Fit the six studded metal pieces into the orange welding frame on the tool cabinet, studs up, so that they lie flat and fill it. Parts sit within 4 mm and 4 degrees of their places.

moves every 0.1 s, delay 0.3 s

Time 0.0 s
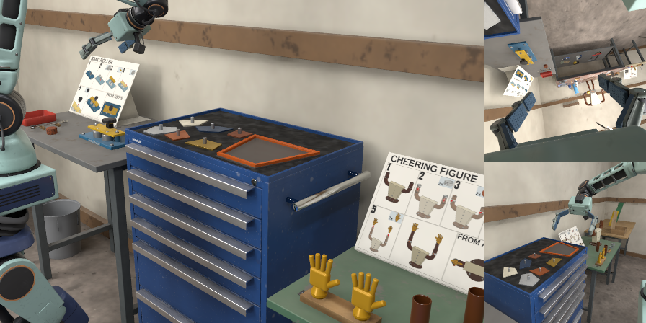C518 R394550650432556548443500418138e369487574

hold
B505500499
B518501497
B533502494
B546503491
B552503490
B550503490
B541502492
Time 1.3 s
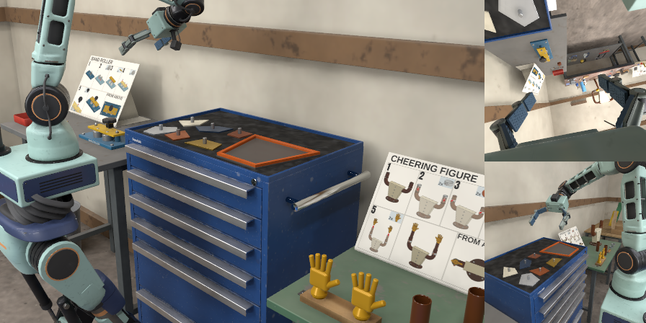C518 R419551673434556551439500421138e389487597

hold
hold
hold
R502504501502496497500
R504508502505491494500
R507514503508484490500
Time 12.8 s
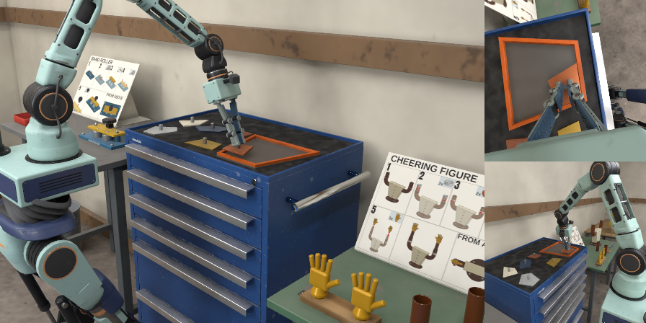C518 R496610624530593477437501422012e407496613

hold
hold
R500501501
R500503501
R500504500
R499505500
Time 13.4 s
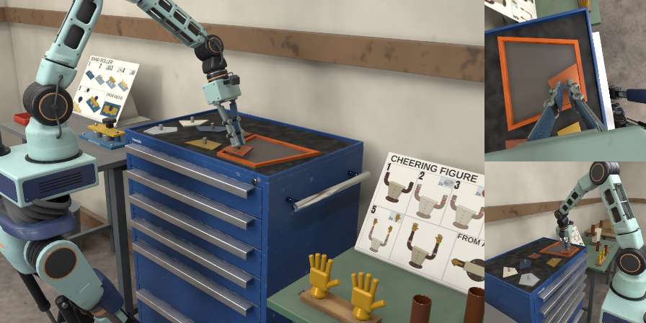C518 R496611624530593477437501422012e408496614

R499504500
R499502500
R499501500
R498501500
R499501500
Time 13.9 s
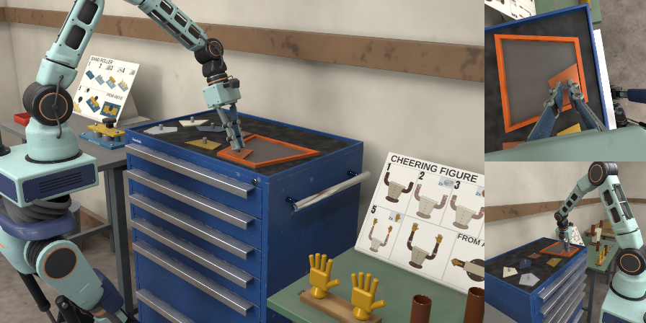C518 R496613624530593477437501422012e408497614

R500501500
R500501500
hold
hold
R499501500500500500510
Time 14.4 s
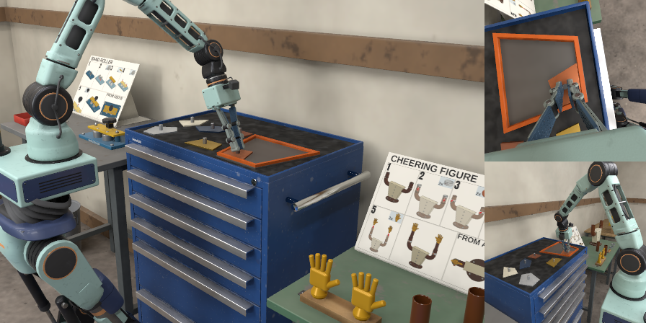C518 R496614624530593477437501422012e409497615

hold
hold
hold
R500496500
R500490500
R501483502500497500500
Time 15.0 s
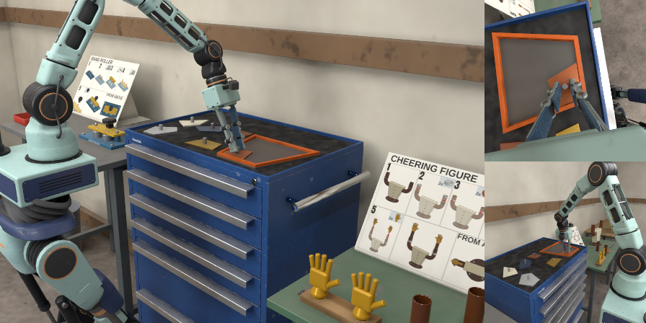C518 R496614624530593477437501422022e409497615

R501480505500493500500
R500481510500486500510
R500487516500479500500
R500494521500472500500
R501498525500466500500
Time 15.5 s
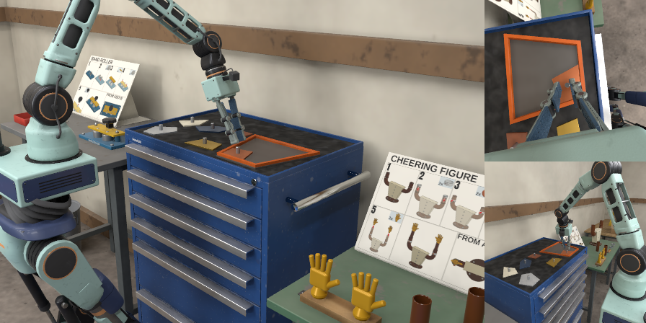C518 R496606626533593480446501416023e404494611

R501499527500462499500
R501500528500461499500
R501500528500461499500
R502500528501461499500
R502500528501461500500e519505478
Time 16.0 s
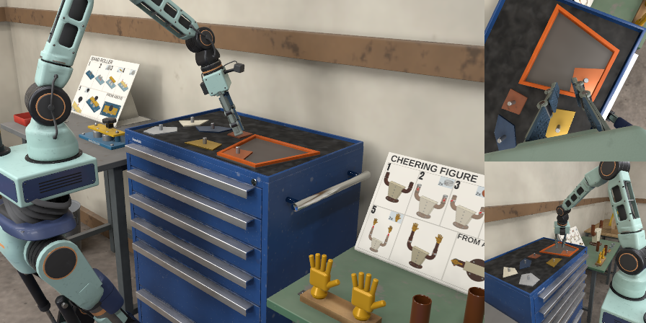C518 R496604638539592500500501400032e402492606

R502500528501461500500
R502500528501460499500
R501500528501460499500
R502500528501461500500
R503501529502461500500
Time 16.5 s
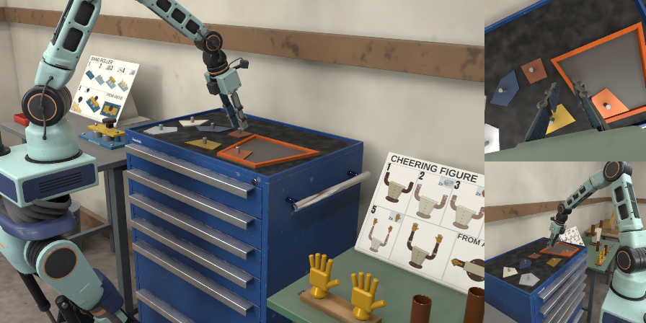C518 R497604655527592529573500431032e413496595

R503501529502461500500
R502500528501461499500
R502501526501465499500
R502503523501470500500
R502504517501478500500
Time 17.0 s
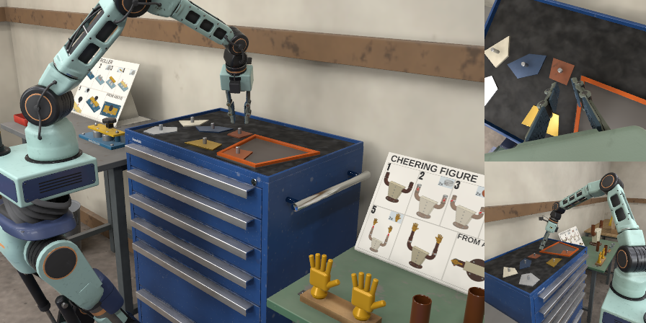C518 R498604669503591541600500492032e430507590

R501504511501486500500
R500504505501492500500
R500503503
R500502501500499499500
R500501501
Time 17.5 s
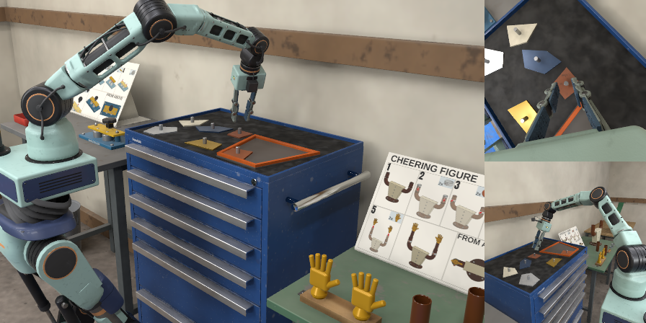C518 R499606679484591539593500536032e445523596

R500501500500500500500
R500501500
hold
hold
R499510501
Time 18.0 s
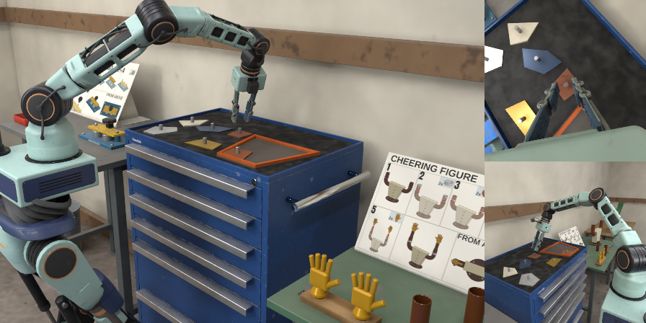C518 R499607679484591539593500537032e445523596

R499519502
R499521503
R499515503
R499509502
R500505501500500500468
R500502500
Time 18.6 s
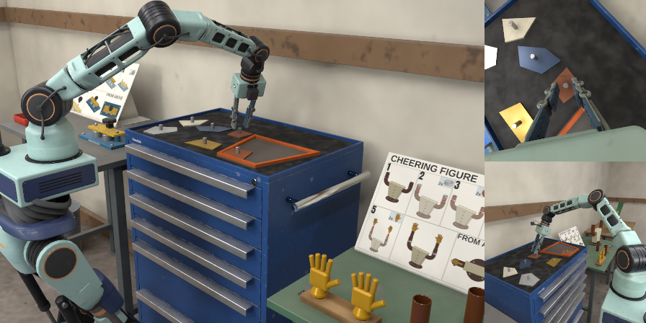C518 R498614680484591539593500537032e446526597

R500501500
hold
hold
hold
hold
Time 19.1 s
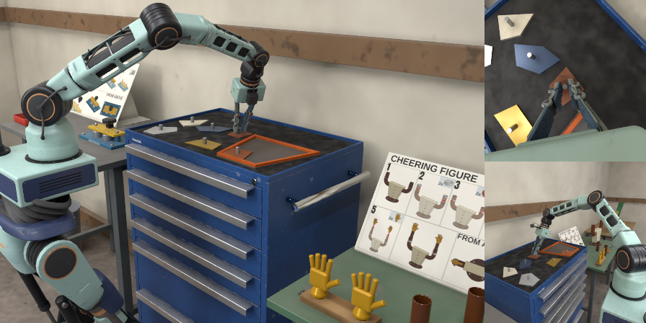C518 R498616681484591539593500537013e447527597

R500494500
R500487499500501500500
R500479498500505500500
R500475495500510500500
R501478490500518500500e483477487
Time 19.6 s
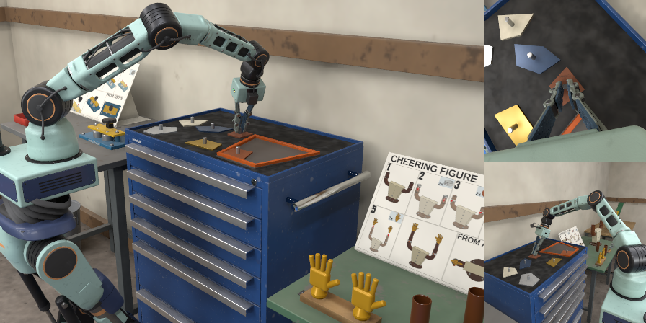C518 R498614681484591539593500537012e446526597

R501484486500525500500
R501491484500530501500
R501495482500535501500
R501498481500538500500
R501498480499538500500
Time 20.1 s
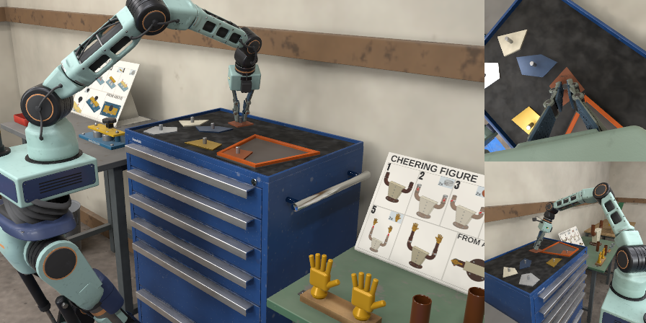C518 R499605677495591542599500512012e438515592

R501499481499537501500
R502500482499538501500
R502499482499538500500
R502498482499538500500
R502499482500538500500
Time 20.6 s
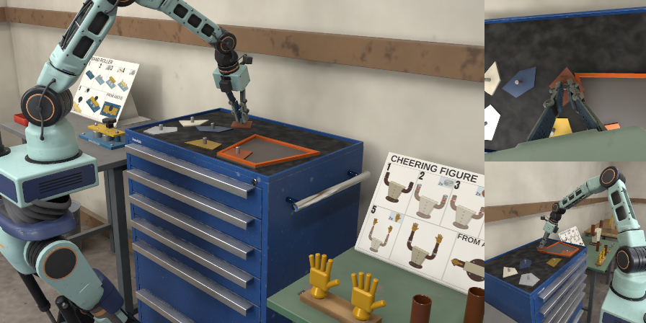C518 R499604665525591534579501439012e417498598

R502500482500538500500
R502500482499538500500
R503499482499538500500
R503500483499538500500
R503500483499538500500
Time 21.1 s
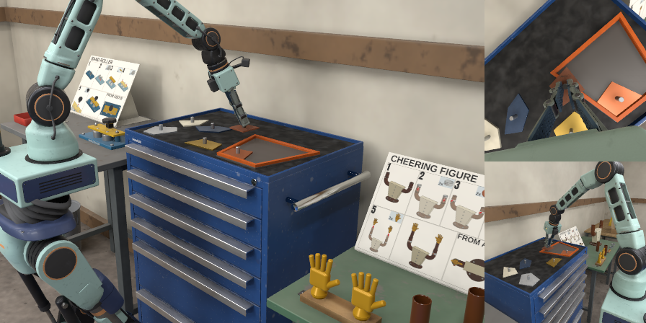C518 R500603655541591509519502402012e406495612

R503500483499536500500
R503500484499533500500
R503502487499528500500
R503504489499523500500
R502507491500519499500
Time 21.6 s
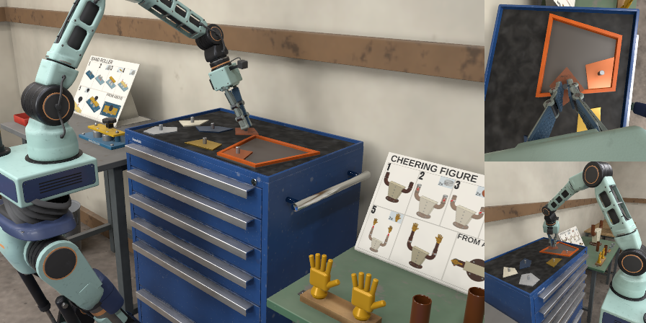C518 R502603647538591482456501410012e407499622

R501509493500515499500
R501509495500510500500
R501509497500506500500e508505502
R500507498500504500500
R500505499
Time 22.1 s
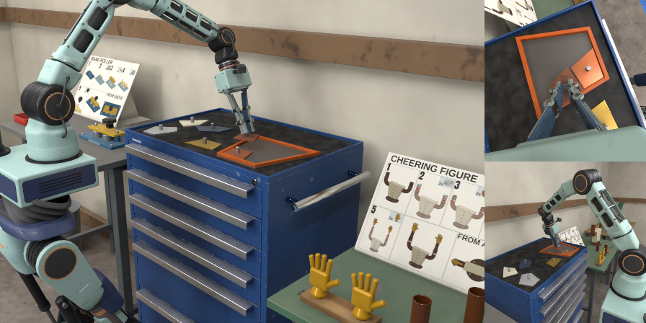C518 R503607641527591467422500438012e413506630

R500503500
R500502500
hold
hold
R500500500
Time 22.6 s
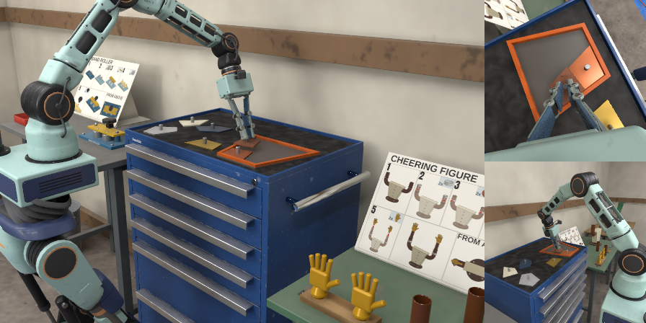C518 R503610640525591466419500442012e415507631

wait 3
R499501500
R499503501
R500504501
R500505500
R499504499
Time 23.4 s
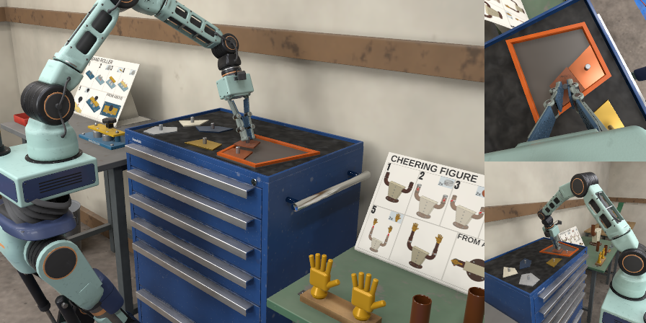C518 R503611640525591466419500442012e415508631

R498503499
hold
R499501500
R500501500
R500502500
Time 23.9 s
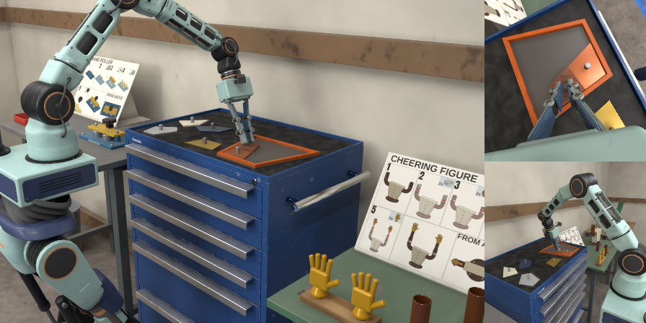C518 R503613640525591466419500442012e415508632

hold
hold
R500501499500500500510
hold
hold
